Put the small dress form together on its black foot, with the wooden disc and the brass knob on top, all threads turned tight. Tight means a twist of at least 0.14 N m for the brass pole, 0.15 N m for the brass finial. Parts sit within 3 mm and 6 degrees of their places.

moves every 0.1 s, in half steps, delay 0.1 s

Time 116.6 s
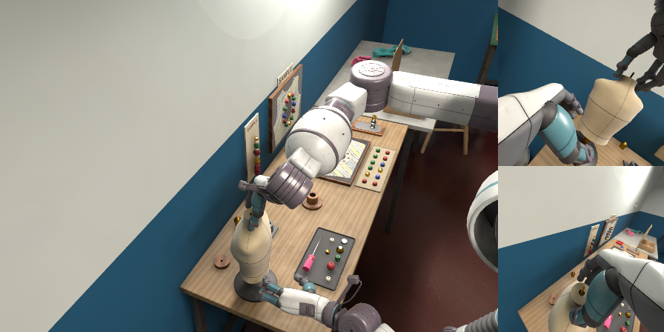C538 R497711467467594500506502600060t521518653i533598654m509598654e582647527 L517749440472542586596516523071t521488653i530396655m506396654e638748319

R516468499t500493500i500508500m500508500
R524454503500502498500t500494500
R529448510500502500500t500499500i500500501m501500500e512466519
R527454530499494504500t500498500i500501500m500501500e528440541
R523466556498486508500t500495500i500505500m500505500e548436567
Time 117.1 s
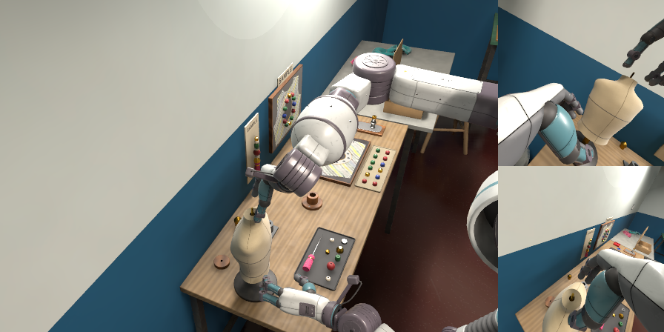C538 R502701468466594500506502600072t521512653i534604655m509604655e583642529 L517749440472542586596516523071t521488653i530396655m506396654e638748319

R519482588496480511500t500493500i500507500m500507500e570462596
R516496610495476515500i500505500m500505500e589490614
R512500619494472517500e604518621
R511506617496472518500
R505518607496470520500
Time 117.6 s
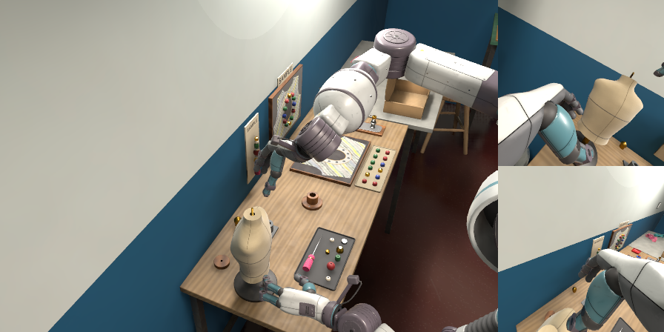C538 R506697492455589489485505599086t521505653i534611655m509611654e603635554 L517749440472542586596516523071t521488653i530396655m506396654e638747319

R499528594496468522500
R491548576494468521500e598550569
R480564557493468523500e580558549
R469582532493468523500e557570532
R463596513496470522500e535584517
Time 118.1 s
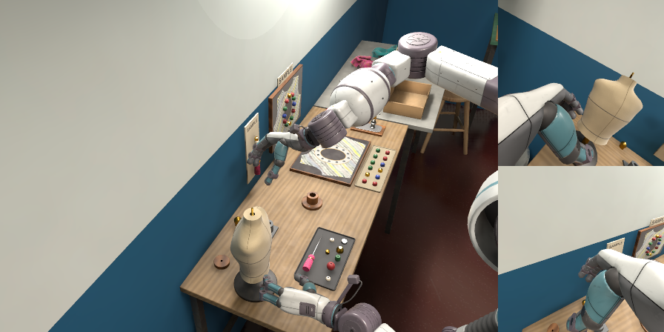C538 R503708512445579471457503590086t521505653i534611655m509611654e629646575 L517749440472542586596516523071t521488653i530396655m506396654e638747319

R458606494496472522500e518592504
R457606483494472521500e506594493
R455606479494472521500e501598484
R453608478494474519500e497604477
R453606478496474520500e494608468
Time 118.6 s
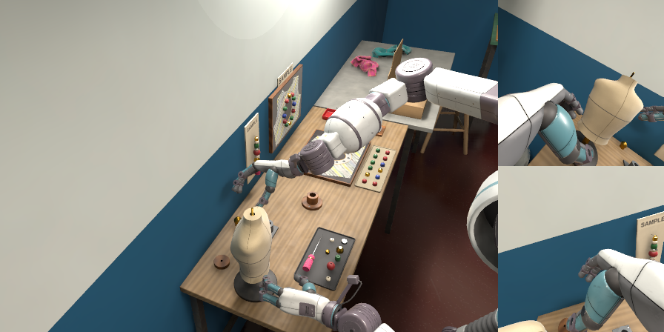C538 R493734509442567454435496576086t521505653i534611655m509611654e633668575 L517749440472542586596516523071t521488653i530396655m506396654e638748319

R453608478496474520500e496616460
R456598477494476519500e497614454
R460586474495480515500e494608448
R463570470498490510500e488590449
R466558468499498506500e479568451
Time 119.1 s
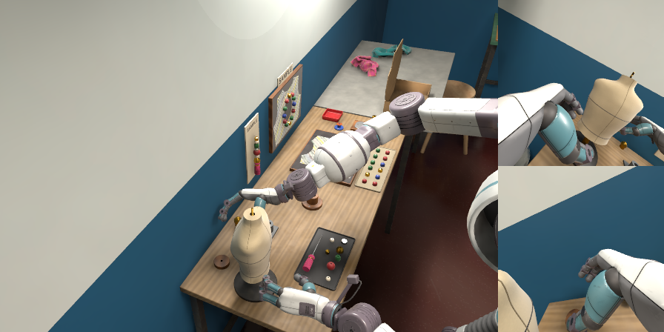C538 R482758503445558440421488560086t521505653i534611655m509611654e631693565 L517749440472542586596516523071t521488653i530396655m506396654e638747319

R466552465
R468546465
R472542468
R477534475
R487518485
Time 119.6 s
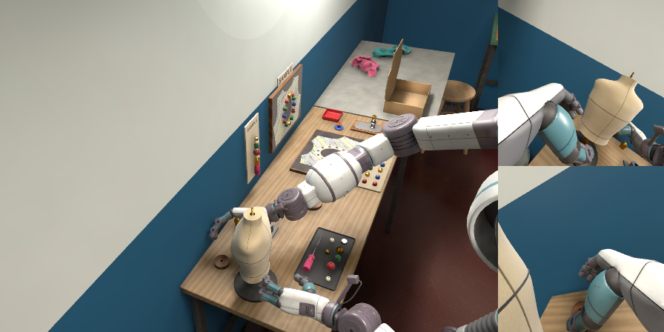C538 R474771494445557439421488560086t521505653i534611655m509611654e625707553 L517749440472542586596516523071t521488653i530396655m506396654e638748319

hold
hold
hold
R495514495t500503500i500497500m500496500
R490530488t500505500i500495500m500495500
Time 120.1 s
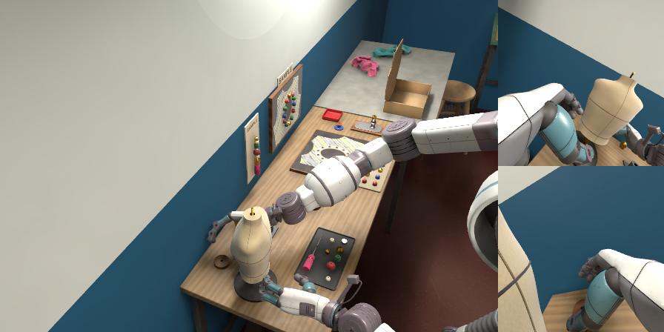C538 R473772493444557440422487561086t521505653i534611655m509611654e623710551 L517749440472542586596516523071t521488653i530396655m506396654e638748319

R489542482m500495500
R487540483502500498500t500504500i500495500m500495500
R490534488t500504500i500495500m500495500
R495524495500500500500e494514480
R499522496t500504500e499514484
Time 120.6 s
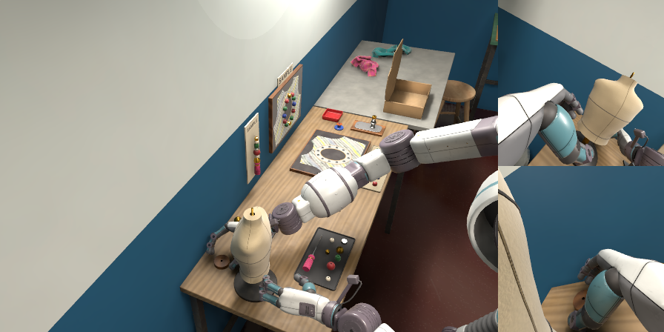C538 R470782490445558440421488560071t521511653i534603655m509603655e621716543 L517749440472542586596516523071t521488653i530396655m506396654e638748319

R496516497i500498500m500498500e499514485
R498514498t500507500i500496500m500496500e500512490
Rt498509499i500495499m500495499e501508494
Rt496500500i500501500m500501500
R498508500t495497500
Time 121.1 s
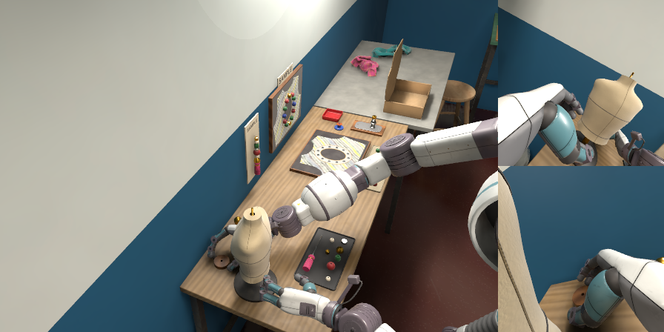C538 R470784489445557439421488560060t525519653i533598654m510600654e621718541 L517749440472542586596516523071t521488653i530396655m506396654e638747319

Rt494495500
Rt494494500m499503500
Rt495500500i500498500m499499500
R500506498t496504500i500495500m499494500
R500504498t496508500i500491500m500490500
Rt497511500i500490500m500488500
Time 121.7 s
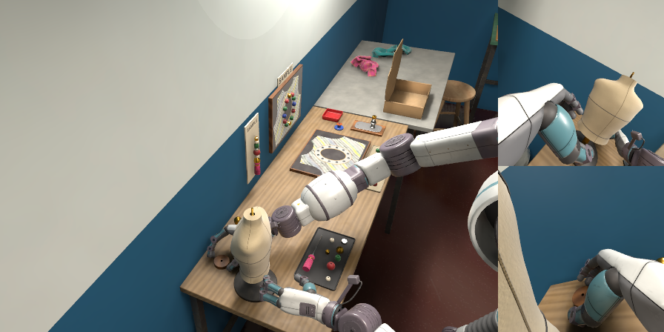C538 R470784489445557439421488560059t524519654i534598655m509600654e621718541 L517749440472542586596516523071t521488653i530396655m506396654e638747319

R500504500t497511500i500489500m500488500
Rt498503499i500498499m499498499
Rt499510498i499496499m499494498
Rt500518495i499493498m499490496
Rt500520495i499492498m499488497
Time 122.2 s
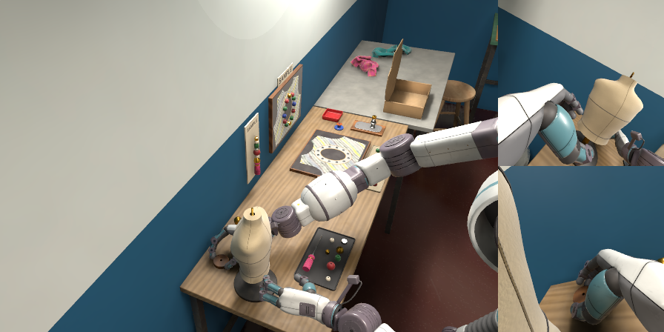C538 R470784489445557440421487560041t523528653i533587654m510593654e621718540 L517749440472542586596516523071t521488653i530396655m506396654e638747319

Rt501520495i500492498m499485496
Rm499483496
Rt500518496i500497500
hold
R502502502t499518496m499484497
R509492508t499517496m499485496
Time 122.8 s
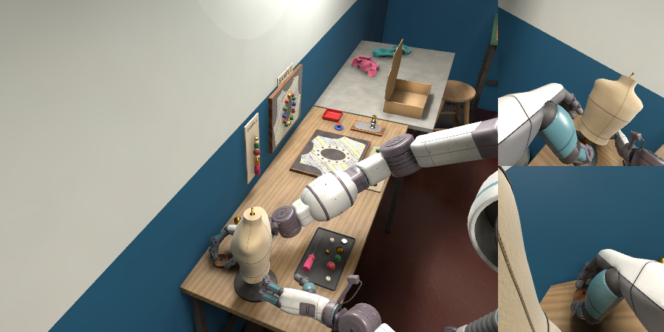C538 R470784489445557440421487560034t524531653i533577652m510594655e621718540 L517749440472542586596516523071t521488653i530396655m506396654e638747319

R515478517t499515496i500501500m499486496
R523462527t498510498i500503501m500487497
R527452530t497503500i501506502m500490498
R529448530t497501500i501506502e519450555
R527446526t498503499e515448554
